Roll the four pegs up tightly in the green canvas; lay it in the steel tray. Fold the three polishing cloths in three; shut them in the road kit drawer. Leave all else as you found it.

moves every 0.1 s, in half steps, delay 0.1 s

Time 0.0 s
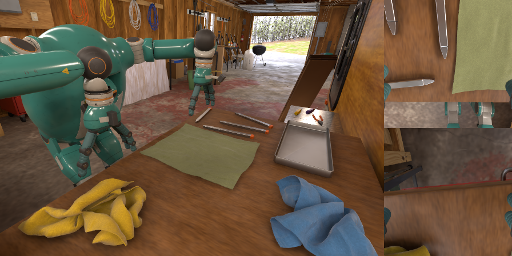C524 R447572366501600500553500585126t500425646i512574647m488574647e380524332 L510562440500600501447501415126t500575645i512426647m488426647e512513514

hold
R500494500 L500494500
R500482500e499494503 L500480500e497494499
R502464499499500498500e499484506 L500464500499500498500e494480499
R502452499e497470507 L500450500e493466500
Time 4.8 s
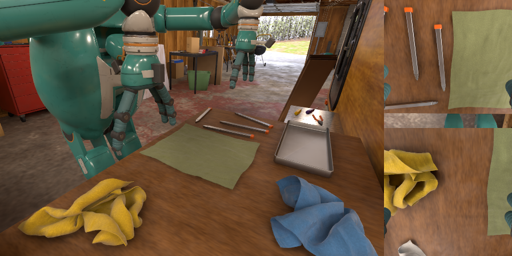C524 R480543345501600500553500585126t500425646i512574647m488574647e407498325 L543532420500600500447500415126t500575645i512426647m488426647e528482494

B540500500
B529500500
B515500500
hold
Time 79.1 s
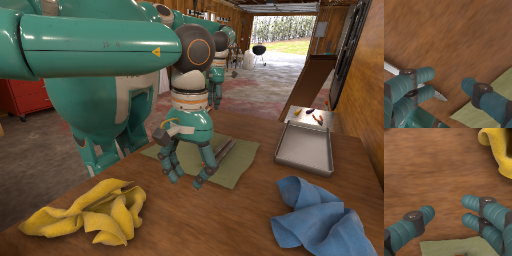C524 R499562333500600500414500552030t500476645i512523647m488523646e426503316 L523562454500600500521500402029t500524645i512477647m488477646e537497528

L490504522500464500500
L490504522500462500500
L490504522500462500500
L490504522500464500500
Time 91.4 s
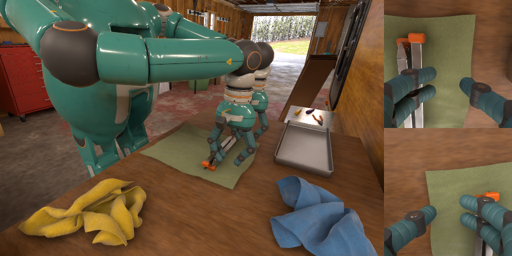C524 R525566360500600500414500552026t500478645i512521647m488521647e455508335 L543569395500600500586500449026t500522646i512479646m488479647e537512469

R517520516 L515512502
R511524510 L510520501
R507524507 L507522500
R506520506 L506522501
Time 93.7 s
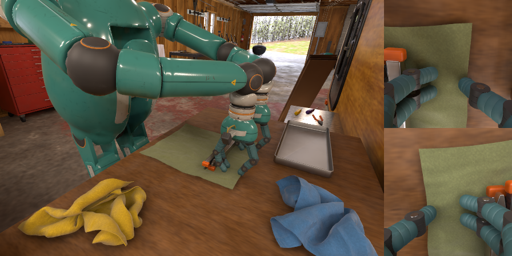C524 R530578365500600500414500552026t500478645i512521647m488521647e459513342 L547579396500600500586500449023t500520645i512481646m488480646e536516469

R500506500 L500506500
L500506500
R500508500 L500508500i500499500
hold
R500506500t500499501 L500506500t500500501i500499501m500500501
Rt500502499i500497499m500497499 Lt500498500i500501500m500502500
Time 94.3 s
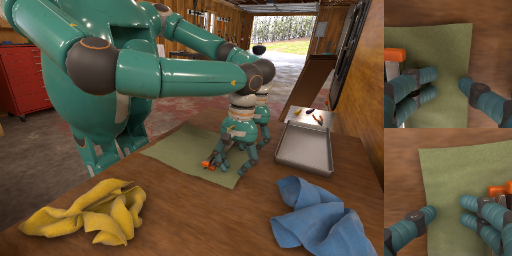C524 R530578365500600500414500552026t500478645i512521647m488521647e459513342 L547579396501600500586499449023t500520645i512481646m488480646e535516469

R498506501t500510497i500492498m500492498 L498506501t500489497i500508498m500508498
R495504503t500518493i500486495m500486495 L495504503t500481492i500514495m500514495
R495502503t500518493i500485495m500485495 Lt500481492i500515495m500516495
R497500502t500514495i500488496m500488496 L499500503t500487494i500512496m500512496
R497500502i500491498m500491498 L498500504t500493498m500508498
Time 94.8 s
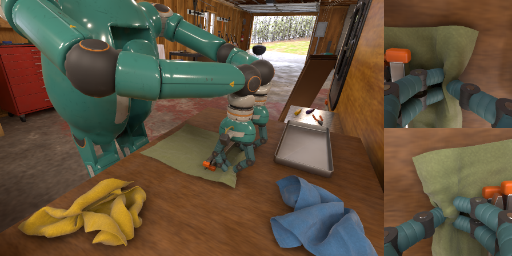C524 R529579366500600500414500552000t500493640i512509643m488509643e458514341 L546580396500600500586500449000t500505639i512491643m488491643e535517470

R494504501t500507498m500492498 L496502505t500492497i500509497m500508497
R492506503t500508497i500491497m500491497 L493504504i500510497m500509497
R492506503t500509496i500490496m500491497 L493506504t500491496
R494508501t500510496 L494508506i500510496m500510496
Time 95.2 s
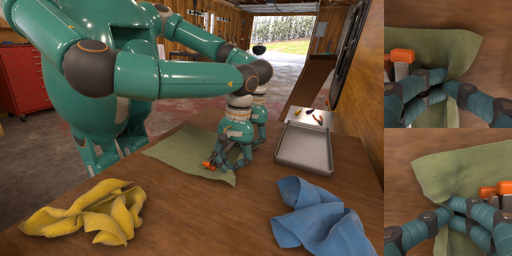C524 R528579367500600500414500552000t500495640i512508644m488507643e458514341 L546580397500600500586500449000t500504640i512492644m488492643e536517471

Ri500490496m500491496 L496508505t500489495i500510496
R496508500i500490496m500491496
Rt500511495m500490496 Li500510496
Ri500489496 Lm500510496
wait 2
R497504499 L499502503i500510496
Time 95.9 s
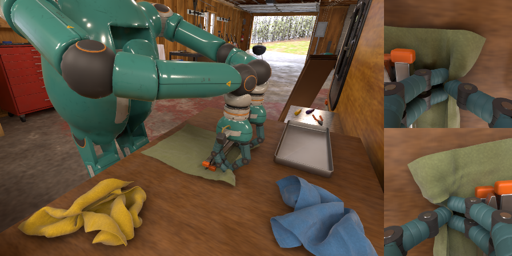C524 R527579367500600500414501552000t500495641i512506644m488506644e457514341 L545580397501600500586499449000t500505641i512494644m488494644e536517471

R497498499 L498496504
R496490500 L499490503
R496484500t500512494i500489495m500489495 L499484503t500488494i500511495
R496482500i500488495 L498482504
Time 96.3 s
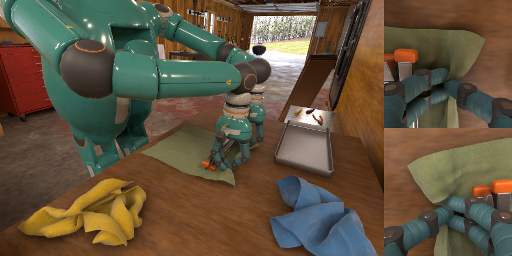C524 R527577368500600500414500552000t500495641i512507645m488506644e457514340 L544579398500600500586500449000t500505641i512493644m488493644e536517472

R494484501499500498500 L496484505499500498500m500511495
R492488503497500495500 L494486506497500495500
R492490505496500493500t500513494 L493488507496500493500
R489490505495500492500 L491490508495500492500
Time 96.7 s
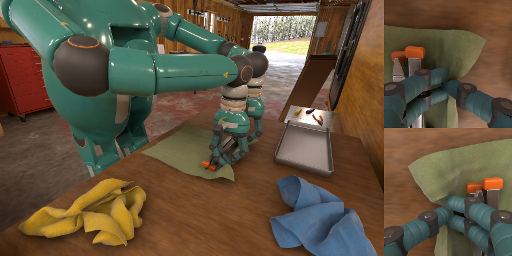C524 R526574368503600498414503551000t500495642i512507645m488506644e456513338 L543575399503600498586497449000t500504641i512493645m488493644e537515473

R489492505494500490500 L489492509494500490500
R488494507493500488500i500487494 L489496509494500490500
R485496507493500488500t500513493m500488494 L489498509493500488500
R484498508492500486500 L486496508491500485500
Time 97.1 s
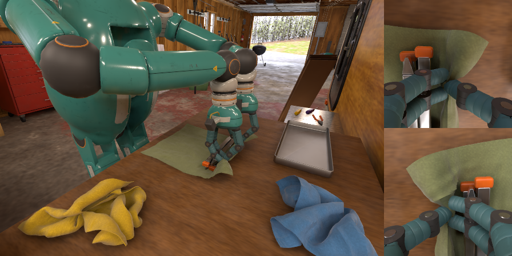C524 R523572370511599493415513551000t500495642i512507645m488506645e453513335 L541573400510599493585488449000t500504641i512493645m488493644e538515478

R484498508491500485500 L485496509489500483500
R485500509489500483500 L486500511491500485500
R486502508489500483500 L487502510491500485500
R486504508489500483500 L487504510489500483500
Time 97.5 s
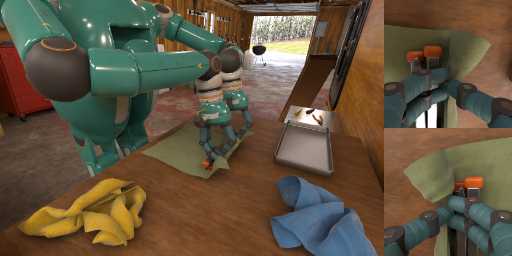C524 R520571371523596486417527549000t500495642i512507645m488506645e449514332 L538572402522596486583474450000t500504641i512493645m488493644e538517483

R486504508489500483500 L487506510489498483500
R488504507491500485500 L489506509491498485500
R489504505494500490500 L492504505493500488500
R494504501497500495500 L495504503
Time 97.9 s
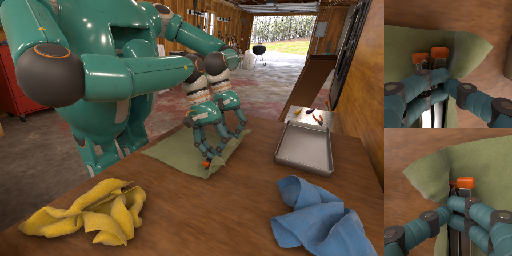C524 R518572373535591479421541547000t500495642i512507645m488506645e446516331 L536573403534592479579460453000t500504641i512493645m488493644e538519487

hold
hold
hold
R498498501499500498500 L499498503498500497500
R497496502497500495500 L495496503499500494500
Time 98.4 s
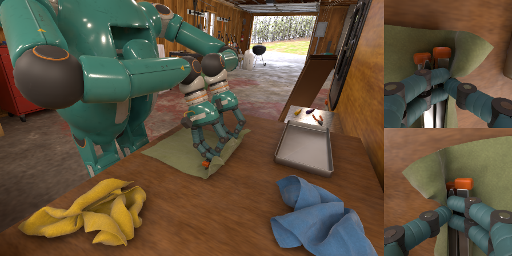C524 R518572373536591478422542546000t500495642i512507645m488506645e446516331 L535573403535591478578458453000t500504641i512493645m488493644e537520487

R493496504494500494500 L493496504497498492500
R493496504494500494500 L493496504495500492500
R493498504496500493500 L493500504495500492500
R492500505495500492500 L493502504495500492500
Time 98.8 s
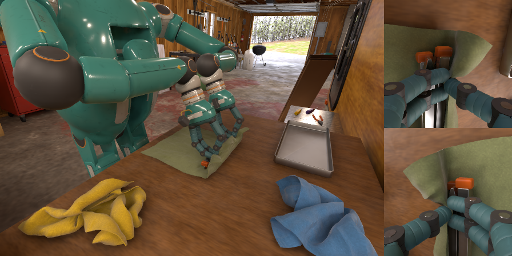C524 R517571374539589475424546545000t500495642i512507645m488506645e446517331 L534572404539589476576454455000t500504641i512493644m488493644e537520488

R492502505495500492500 L492502505495500492500
R492502505495500492500 L493502507495500492500
R492502505496500493500 L494502506496500493500
R493502504497500495500 L495502503497500495500
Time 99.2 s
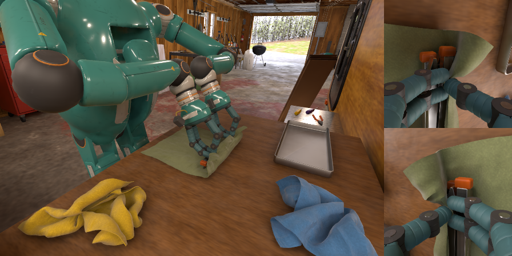C524 R515571375545585472427553543000t500495642i512507645m488506645e444518331 L533572405546584472572446457000t500504641i512493644m488494644e536522489

L497502502
hold
hold
R500498500
R500496500t500507496i500492496m500493496
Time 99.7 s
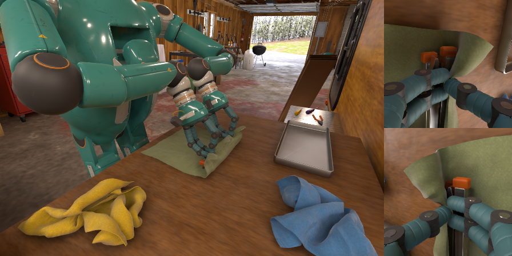C524 R514571375547583470428556542000t500495642i512507645m488506645e444519331 L532573405548583471571444458000t500504641i512493644m488494644e536523490

R500494500t500492501i500506500m500507500
R498492501t500482503i500515501m500516501
Rt500480504i500517502m500517502
R500498500t500487503i500512502m500512502
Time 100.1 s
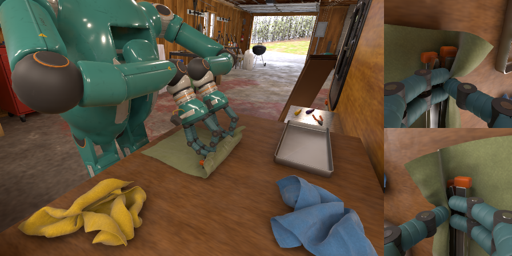C524 R514570375547583470428556542007t500488643i512512645m488512645e444518331 L532573405548583471571444457000t500504641i512493644m488494644e536523490

Rt500495501i500505501m500505501
hold
Ri500501500
Rt500499500i500502500m500502501
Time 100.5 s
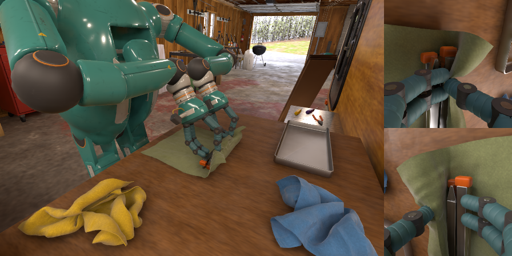C524 R514570375547583470428556542029t500476646i512522647m488522646e444518331 L532573405548583471571444457000t500504641i512493644m488494644e536523490

R498496501501500502500t500493500i500509500m500509501
R498488501503500505500i500511500m500511500
R498482501506500510500i500508500m500509500
R500480500508500514500i500502500m500502500
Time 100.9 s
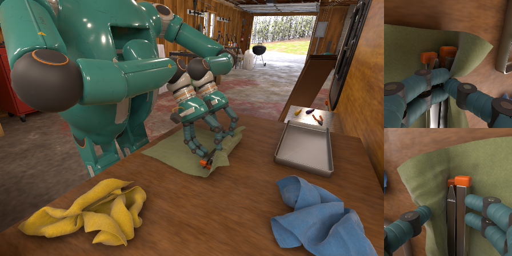C524 R514569375546584471427554543041t500471646i512529647m488529647e445517331 L532573405547583471571444457000t500504641i512493644m488494644e536523490

R502482499511500517500i500499500m500499500
R504484500512502519500i500498500m500498500
R506484499515500524500
R509484499516500525500
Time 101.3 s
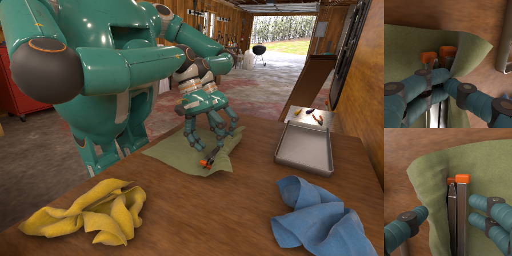C524 R514565375535591478422541547045t500469646i512531647m488531647e446513330 L532573405548583471571444457000t500504641i512493644m488494644e536523490

R511486498517500527500
R509488499517500527500
R508490497514500522500
R506494499511500517500
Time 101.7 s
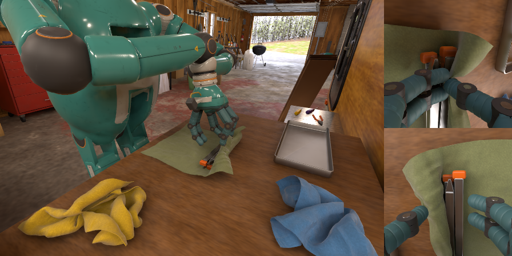C524 R515562376515598490416518551044t500469646i512530647m488530647e450510332 L532573405548583471571444457000t500504641i512493644m488494644e536523490

R504496500506500510500
hold
hold
hold
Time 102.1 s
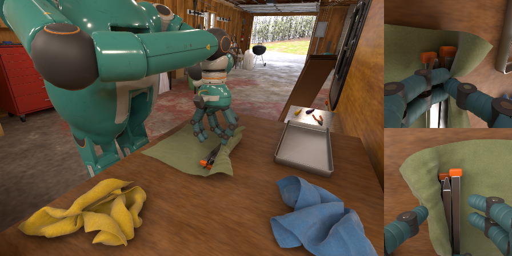C524 R516561376507600495414509551044t500469646i512530647m488530647e452509333 L532573405548583471571444457000t500504641i512493644m488494644e536523490

hold
hold
hold
hold
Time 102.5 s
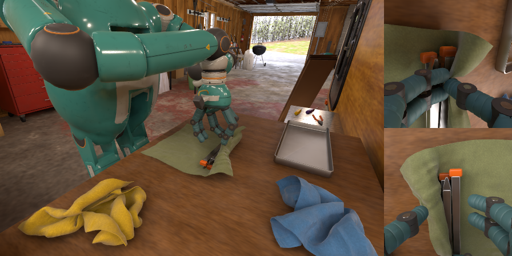C524 R516561376507600495415509551044t500469646i512530647m488530647e452509333 L532573405548583471571444457000t500504641i512493644m488494644e536523490

hold
R508498497501500502500t500505500i500495500m500494500
R516496492502500503500
R524494490503500505500t500505500i500495500m500494500
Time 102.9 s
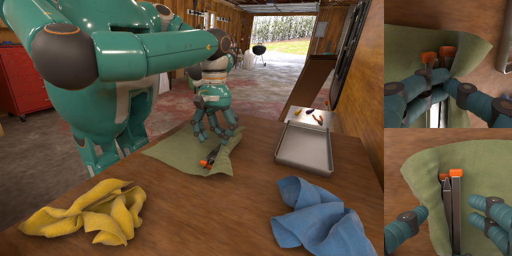C524 R517561375507600495415508551042t500470646i512529647m488529647e453509333 L532573405548583471571444457000t500504641i512493644m488494644e536523490

R528496488504500507500t500505500i500495500m500495500
R531494485503502505500t500503499i500498499m500498499
R533494484503502505500t500510497i500493498m500493498
R534496486503500505500t500503499i500498499m500498499
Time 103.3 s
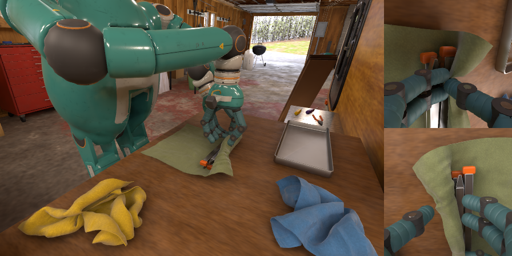C524 R522560373502600498415503552030t500476645i512523647m488523647e456507336 L532573405548583471571444457000t500504641i512493644m488494644e536523490

R534498486502500503500t500507498i500495499m500494499
R530500488t500498501i500501501m500501501
R530504488t500504500i500497500m500497500
R530508488t500497502i500501501m500502501
